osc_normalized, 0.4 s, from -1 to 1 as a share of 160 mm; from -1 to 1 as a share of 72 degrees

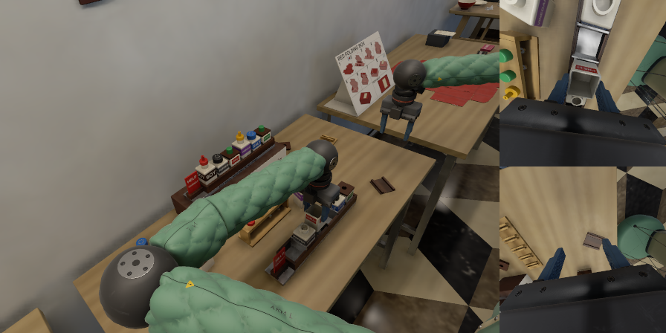R 644 -360 183, 0 0 -100, -98 -18 0, 70. L 615 50 111, 0 1 -100, -99 -17 0, 48. Camera 216 522 807, 64 -42 -64, -60 -79 -9

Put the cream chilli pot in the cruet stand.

[0.000, -0.001, 0.000, 0.000, 0.000, 0.000, -0.28, 0.003, 0.005, -0.064, 0.000, 0.000, 0.000, 0.27]
